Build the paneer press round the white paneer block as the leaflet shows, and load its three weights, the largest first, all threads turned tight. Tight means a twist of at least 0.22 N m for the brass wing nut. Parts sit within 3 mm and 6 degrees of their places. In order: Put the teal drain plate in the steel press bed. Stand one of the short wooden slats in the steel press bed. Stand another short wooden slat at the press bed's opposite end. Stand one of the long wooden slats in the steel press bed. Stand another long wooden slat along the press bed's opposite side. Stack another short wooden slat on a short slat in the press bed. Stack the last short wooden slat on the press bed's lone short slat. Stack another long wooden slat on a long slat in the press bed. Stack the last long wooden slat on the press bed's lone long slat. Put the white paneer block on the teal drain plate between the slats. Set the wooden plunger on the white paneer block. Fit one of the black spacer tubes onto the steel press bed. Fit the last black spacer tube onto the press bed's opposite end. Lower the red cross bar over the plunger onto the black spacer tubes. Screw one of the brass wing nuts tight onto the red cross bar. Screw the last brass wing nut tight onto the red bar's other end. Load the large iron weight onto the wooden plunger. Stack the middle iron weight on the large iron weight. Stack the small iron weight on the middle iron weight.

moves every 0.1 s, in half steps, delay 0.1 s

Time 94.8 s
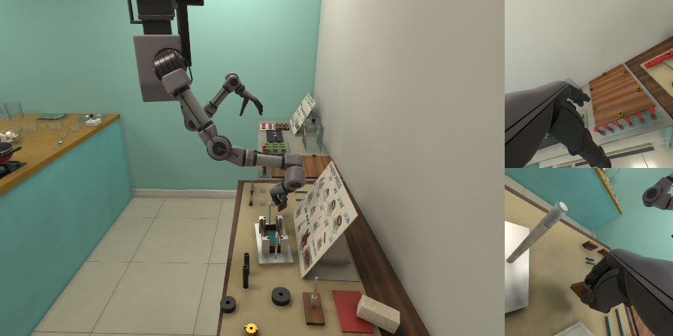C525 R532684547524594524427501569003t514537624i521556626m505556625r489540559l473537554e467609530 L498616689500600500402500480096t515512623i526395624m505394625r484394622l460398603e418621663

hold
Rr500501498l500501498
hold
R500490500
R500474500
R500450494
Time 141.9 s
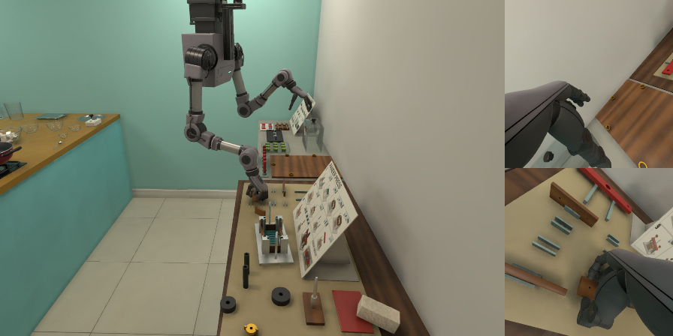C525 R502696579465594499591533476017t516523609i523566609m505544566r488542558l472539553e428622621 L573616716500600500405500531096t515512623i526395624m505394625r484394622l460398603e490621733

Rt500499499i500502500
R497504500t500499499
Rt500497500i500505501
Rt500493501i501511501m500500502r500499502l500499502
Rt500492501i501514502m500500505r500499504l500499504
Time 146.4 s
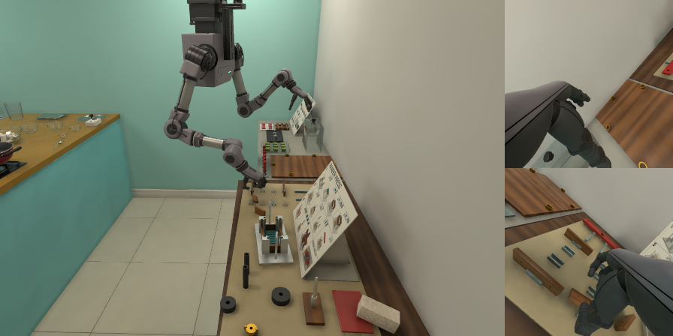C525 R502684582501600500600499507033t516514611i524580614m505543577r489540566l473537559e407615610 L573616716500600500405500531096t515512623i526395624m505394625r484394622l460398603e490621733

Rt500476510i502519508m500552544
Rt500483503i501514501m500555526
Rm500537506
Rt500497499m500516499
hold
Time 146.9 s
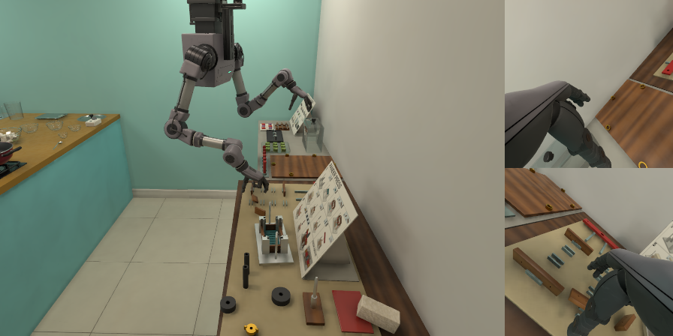C525 R502684582501600500600499507096t515490623i526606624m505603625r489540566l473537559e407615610 L573616716500600500405500531096t515512623i526395624m505394625r484394622l460398603e490621733

Rm500502500
Rt500499500
Rt500507501i500498500m500497500
Rt500511501i500495501m500493500
Rt500513501i499493501m500491500
Rt500512500i499491500m500490500
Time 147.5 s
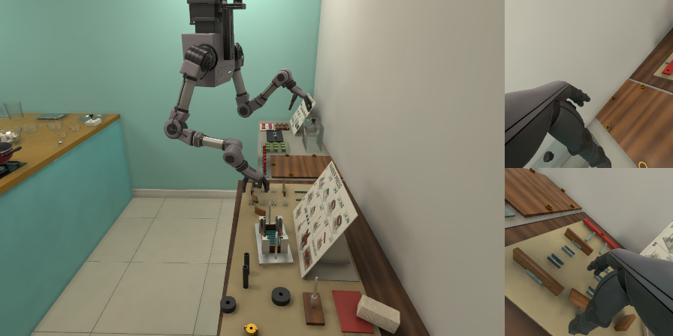C525 R502684582501600500600499507086t515499624i525601625m505600625r489540566l473537559e407615610 L573616716500600500405500531096t515512623i526395624m505394625r484394622l460398603e490621733

Rt500511500i499490500m500490500
Rt500511500i499490500m500489500
Rt500506500i499490500m500489500
Rt500506500i499490500m500489500
Ri500495500m500495500
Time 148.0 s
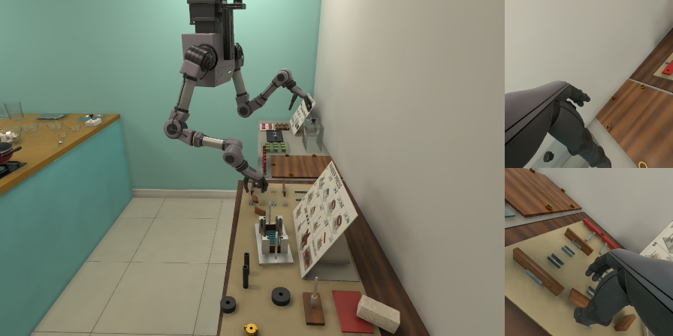C525 R502684582501600500600499507056t515512624i524584625m505582625r489540566l473537559e407615610 L573616716500600500405500531096t515512623i526395624m505394625r484394622l460398603e490621733

Ri500495500m500496500
Rt500502500i500498500m500499500
Rt500507500i500496500m500496500r500501498l500501498
Rt500499500i500499500m500500501r500500501l500500501
Rt500503500i500497500m500497500r500500501l500500501
Rt500497500i500499500m500501500
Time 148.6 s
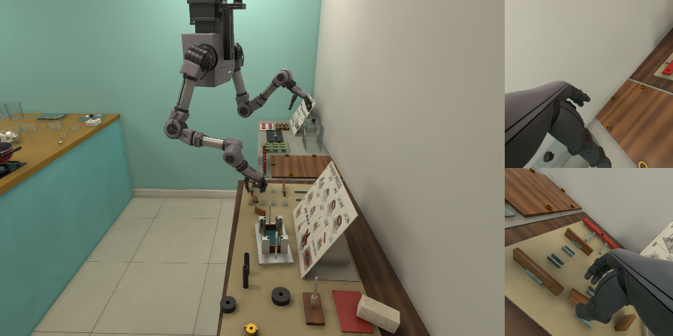C525 R502684582501600500600499507045t515517624i523578625m505577625r489540566l473538560e407615610 L573616716500600500405500531096t515512623i526395624m505394625r484394622l460398603e490621733

Ri500501500
Ri500501500m500501500
R500504500
R500516500
R501530501
R501534501501500501500
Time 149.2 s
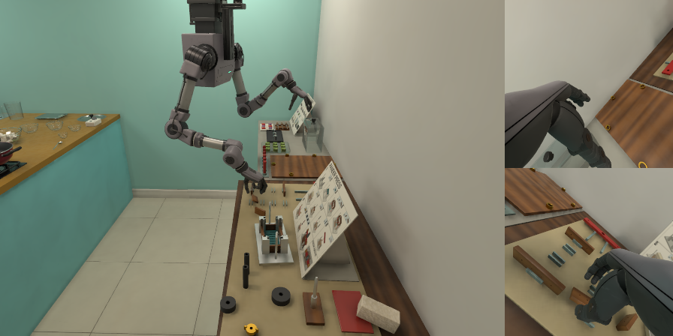C525 R502687582500600500600500507048t515515624i523578625m505578625r489540566l473538560e408616611 L573616716500600500405500531096t515512623i526395624m505394625r484394622l460398603e490621733

R500534500
R499532499
R500528500
R500516500
hold
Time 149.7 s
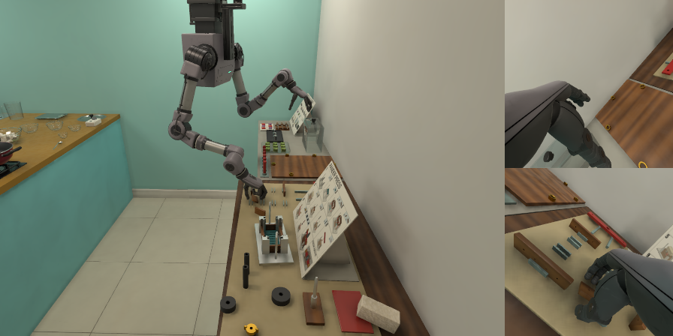C525 R502694582500600501600500507048t515515624i523578625m505578625r489540566l473538560e411617612 L573616716500600500405500531096t515512623i526395624m505394625r484394622l460398603e490621733

hold
R500502500t500502500i500498500m500499500
R503502500t500505500i500495500m500495500
R506502500
R506502500i500495500m500495500
R504502499t500505500i500495500m500495500
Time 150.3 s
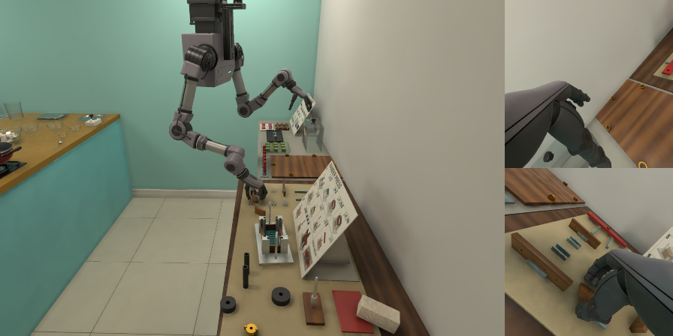C525 R503694582500600501600500507042t515517624i523575625m505573625r489540566l473538560e412618613 L573616716500600500405500531096t515512623i526395624m505394625r484394622l460398603e490621733

R504502499i500495500m500495500
Rt500505500i500495500m500495500
Rt500505500i499494500m500495500
R499502501t500506500i499494500m500495500
R499502501t500506500i499493500m500495500
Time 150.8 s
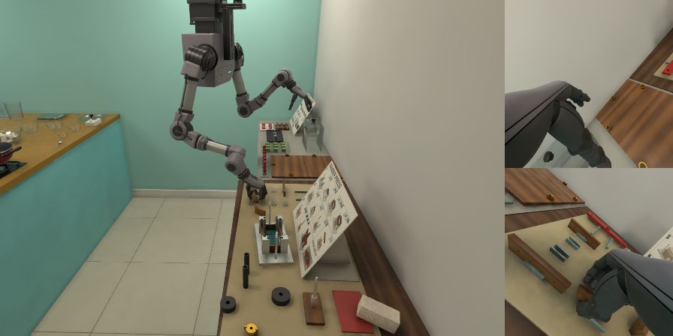C525 R504694582500600501600500507032t515521625i522569626m505566625r489540566l473538560e413618613 L573616716500600500405500531096t515512623i526395624m505394625r484394622l460398603e490621733

Rt500506500i499493499m500495500
Rt500506500i499492499m500495500
Rt500506500i499492499m500495500
Rt500506500m500499500
Rt500506500i500495500m500501500
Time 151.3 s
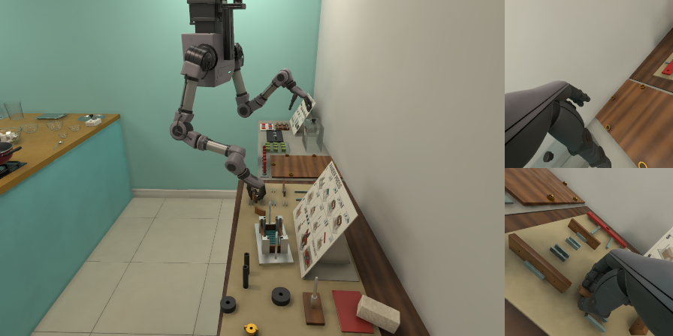C525 R504694582500600501600500507016t515527625i521558625m505558625r489540566l473538560e413618613 L573616716500600500405500531096t515512623i526395624m505394625r484394622l460398603e490621733

Rt500508499i500495500m500502500
Rt500509499i500495500
Rt500510499i500495500
Rt500510499
Rt500511499
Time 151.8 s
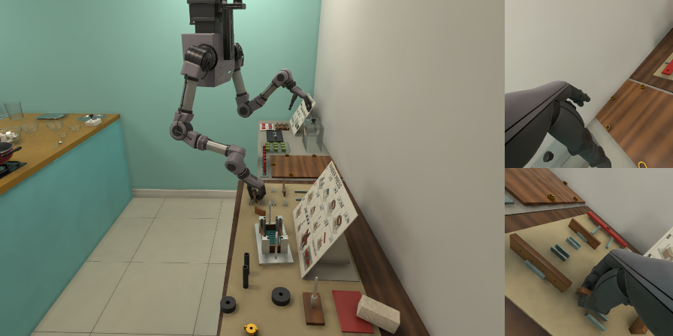C525 R503694582499600501600501507011t515530626i521552626m505560625r489540566l473538560e413618613 L572616716500600500405500531096t515512623i526395624m505394625r484394622l460398603e490621733

Rt500512498
R503504500499500501500t501512497i500497499m500498499r500500499
R506504500497500506500t501516495i500494498m500496498r500500497l500500498
R506504500498500507500t501518494i499492497m500495498
R506502500498500507500t502515495i499491496r500500497l500500497
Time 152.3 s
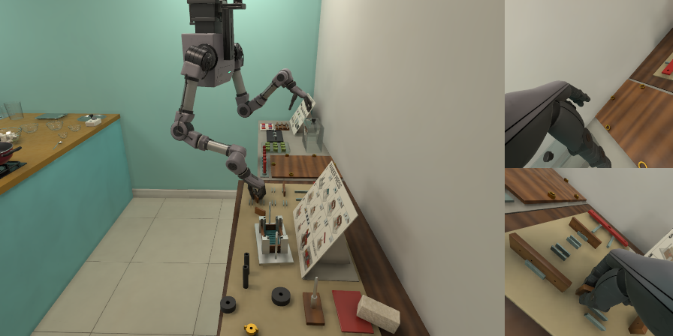C525 R504694582495600500600505507006t514534625i521552626m505558624r489540564l473538558e415619614 L573616716500600500405500531096t515512623i526395624m505394625r484394622l460398603e490621733

R503500500500500508500i499493497r500500497
R503500500498500510500r500500497l500500498
R503500500498500510500r500500497l500500498
R501500501498500507500
R501500501498500504500t503514496r500501497l500500498
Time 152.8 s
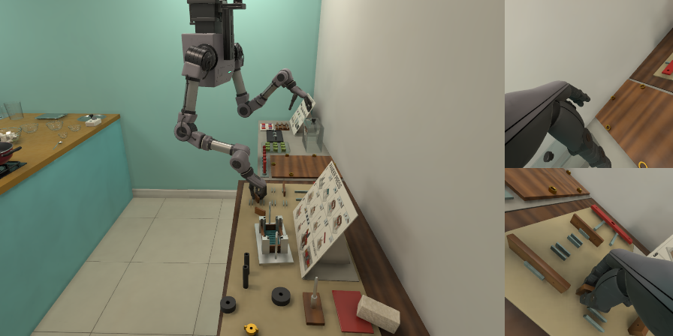C525 R504694582488599498599512507005t514535625i521553626m505558624r489540559l473538555e418620615 L573616716500600500405500531096t515512623i526395624m505394625r484394622l460398603e490621733

hold
R500502500i499490497m500496499r500501498l500501498
Ri499491497r500501499l500501498
hold
R499502499500500497500
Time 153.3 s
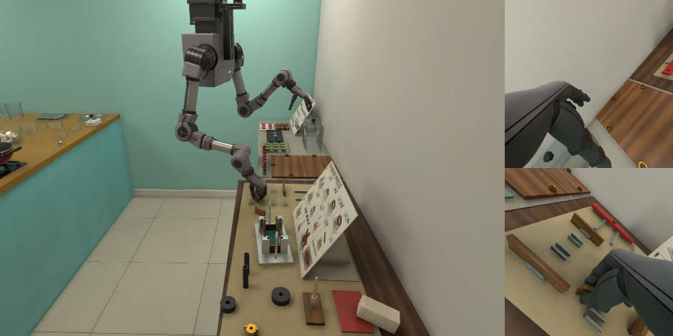C525 R504694582487599498599513507005t514534625i521552626m505557625r488542557l473538552e418620615 L573616716500600500405500531096t515512623i526395624m505394625r484394622l460398603e490620733

R497502500502500493500i499492497r500501499l500501499
R497502500502500490500
R497502500502500490500
R497502500500500492500
R497502500500500492500
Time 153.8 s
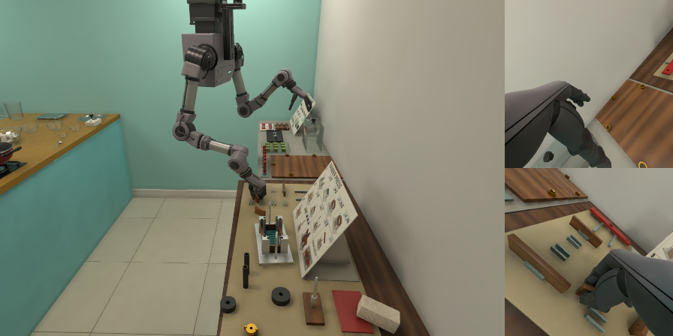C525 R504694582494600499600506507005t514534625i521552626m505557625r488543556l472539551e415619614 L573616716500600500405500531096t515512623i526395624m505394625r484394622l460398603e490621733

R497502500502500490500
R497502500502500490500
R497502500
Rt503514496i499490496m500497498l500501500
hold
